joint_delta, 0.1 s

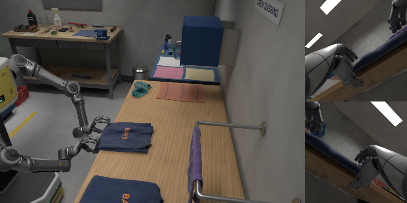R joints 40 25 -79 60 -81 -81 139, 721 -95 795, 99 -1 -11, 11 0 99, 74, tips 11 6 134, 25 96 135, 7 96 135, -11 97 132. L joints 53 26 -104 61 -60 -94 145, 724 96 794, 99 -1 -11, -11 0 -99, 74, tips 11 -6 134, 25 -96 135, 6 -96 135, -11 -96 131. Torso joints 652. Base. Camera 1186 -1129 1749, -11 85 -51, 99 13 1

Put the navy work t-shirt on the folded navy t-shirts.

R504496501489501505506501t500500500i500500500m500500500r500500500 L502494502484500506507501t500500500i500500500m500500500r500500500
